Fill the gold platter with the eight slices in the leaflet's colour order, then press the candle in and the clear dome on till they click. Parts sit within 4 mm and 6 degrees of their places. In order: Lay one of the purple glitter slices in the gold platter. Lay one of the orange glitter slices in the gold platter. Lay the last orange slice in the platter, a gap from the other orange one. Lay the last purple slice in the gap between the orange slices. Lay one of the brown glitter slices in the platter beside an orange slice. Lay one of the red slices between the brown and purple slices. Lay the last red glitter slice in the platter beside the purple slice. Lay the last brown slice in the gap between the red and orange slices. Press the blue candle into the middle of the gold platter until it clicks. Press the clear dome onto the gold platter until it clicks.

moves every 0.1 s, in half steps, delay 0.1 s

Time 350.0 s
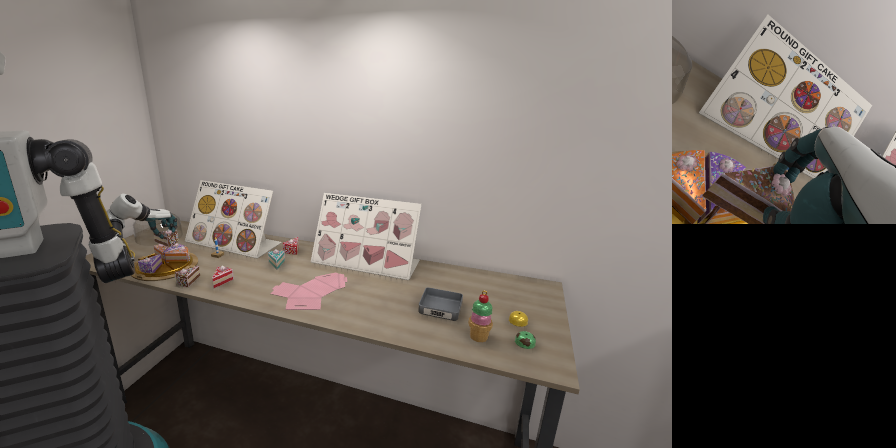C521 R329656638518596523561471574033t515523624i524570625m506571625r490542556l478542551e329637533

R514510484
R502502498498502498500
hold
hold
R498530502500498500500
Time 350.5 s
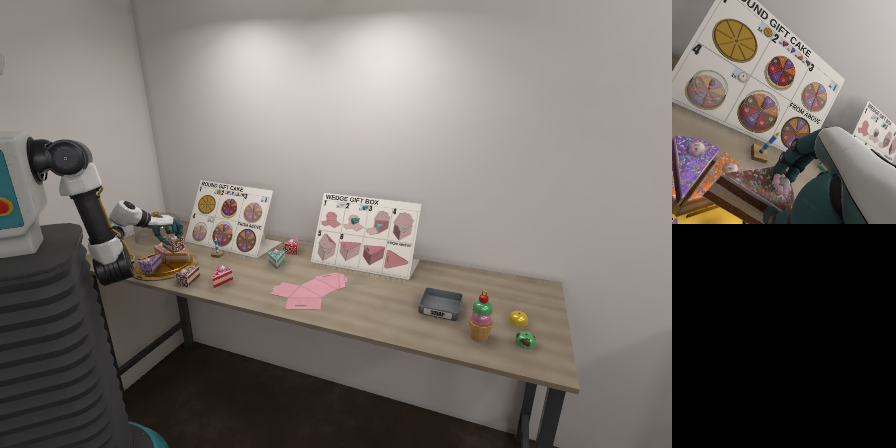C521 R332658634521595522567470568033t515523624i524570625m506571625r490542556l478542551e329637532

R500560502502498500500
R500576500
R498564500
R496548500500498500500
R494536501
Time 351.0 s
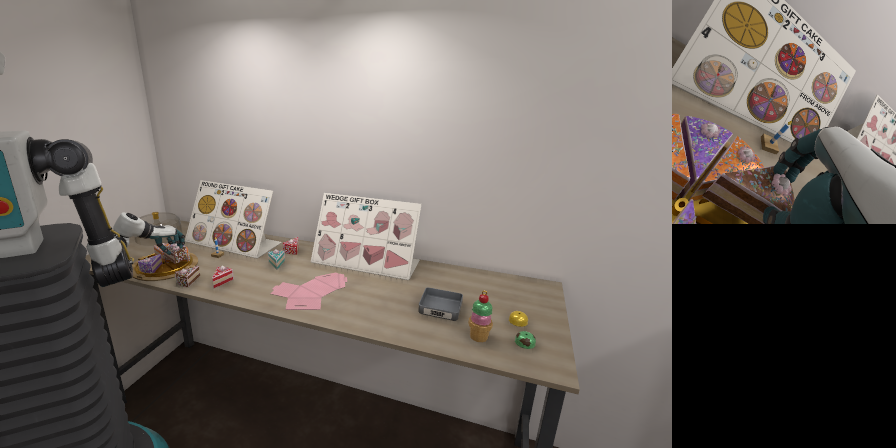C521 R333671635521595522567469568033t515523624i524570625m506571625r490542556l478542551e329637530

R494526501
R496518500
R498510500
hold
hold
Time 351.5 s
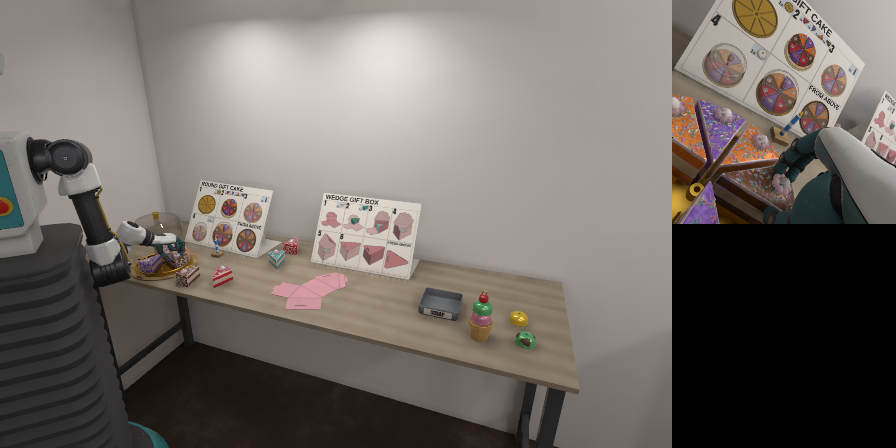C521 R332677635521595523566469569033t515523624i524571625m506571625r490542556l478542551e328637530

R500498500t502515496i499492498m500494498
Rt500505499i500497499m500498499
Rt500499500i500501500m500501500
Rt500497500i500503500m500503500
Rt500495500i500505500m500505500
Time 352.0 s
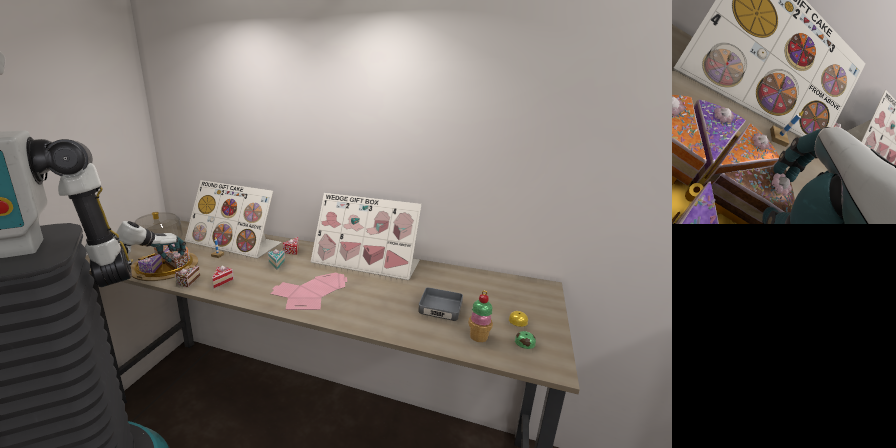C521 R332677635521595522566469569037t515521624i524572626m506573625r490542556l478542551e328637530

R498494500t500494500i500506500m500506500r500500503l501498503
R498480500t500496500i500504500m500503500r500499504l500499503
R498464500i500501500r500498507l500498505
R498452498
R498450498r500499505l500500503
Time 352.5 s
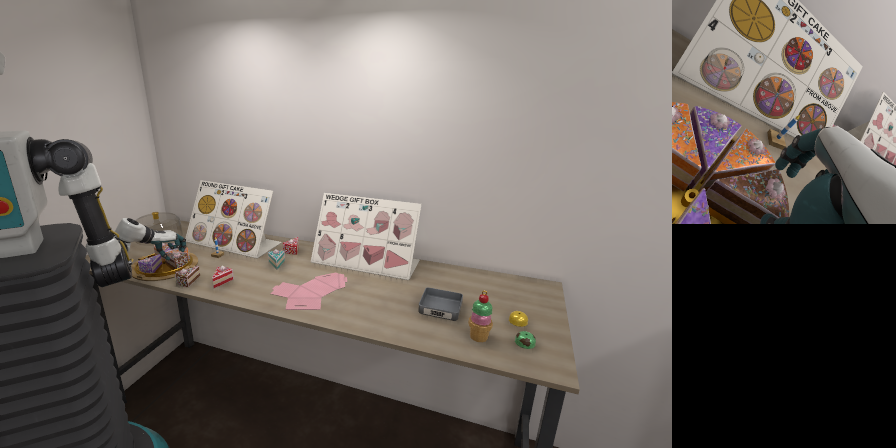C521 R332672635521595523566469569047t515516624i524577625m506578625r490540563l478540556e329637530

R498466498t500501500r500500502l500500502
Rr500500502
R498496500
Rl501500501
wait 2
Rl500499501
R496498502
hold
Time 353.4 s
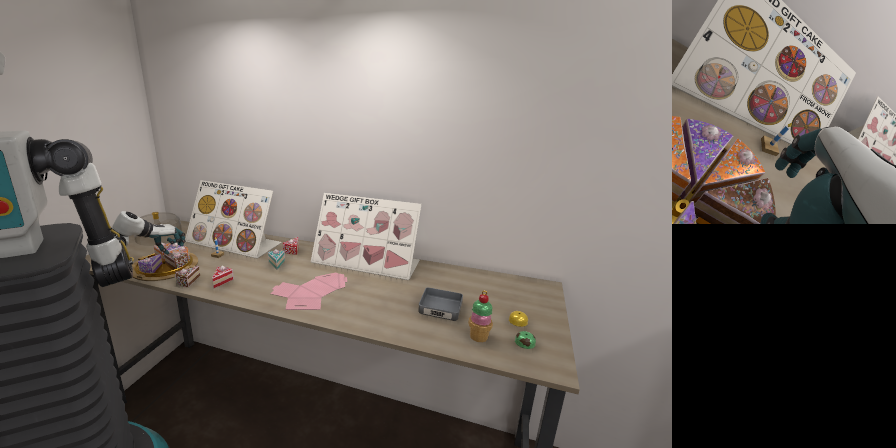C521 R332668635521595522566469569046t515517624i524577625m506578625r490540566l479539559e329637530

hold
hold
hold
B500496498
B499490494
B498482489
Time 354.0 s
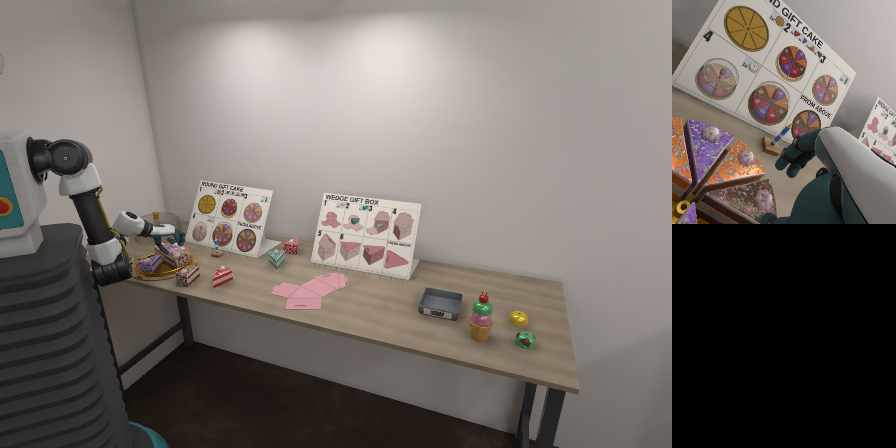C521 R332668635521595522566469568046t515517624i524577625m506578625r490540566l479539560e329637531

B497475484
B497468480
B496463477
B495458474
B495455472
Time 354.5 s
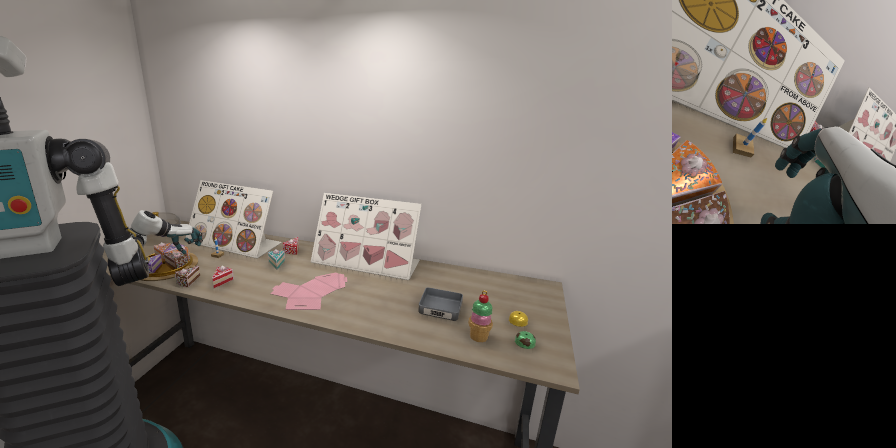C521 R353668635522595521570469564046t515517624i524577625m506578625r490540566l479539560e344637531

B494452470
R498496500 B494451469
B494451469
B495452470
B495453472
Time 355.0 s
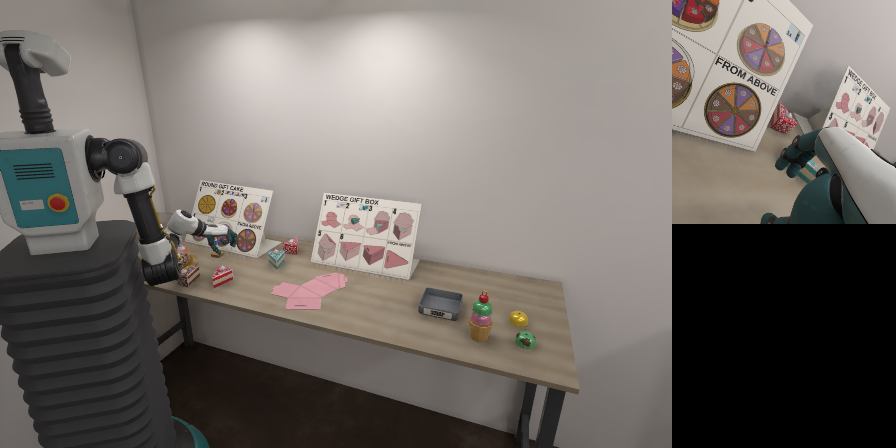C521 R393668632524595518577469556046t515517624i524577625m506578625r490540566l479539560e374637530

B495458474
B495462476
B496468480
B497474484
B498482489
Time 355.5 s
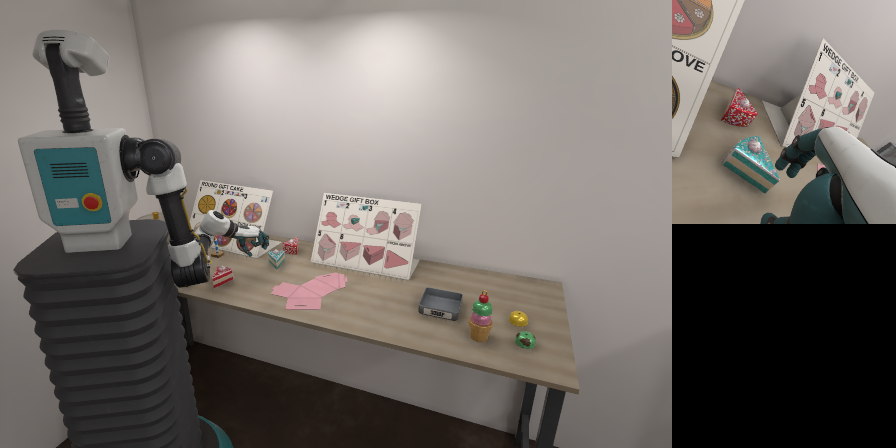C521 R420668627526595516581469550046t515517624i524577625m506578625r490540566l479539560e389637527

B499489493
hold
hold
hold
hold
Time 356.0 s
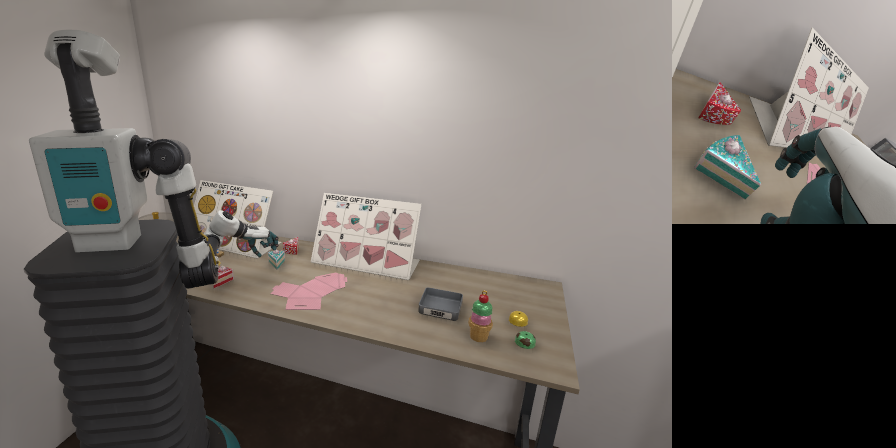C521 R427668625526595516582469548046t515517624i524577625m506578625r490540566l479539560e395637526

hold
R497492539498482502500
R492484580498462502500
R492476616500446502500
R499476623500442502500
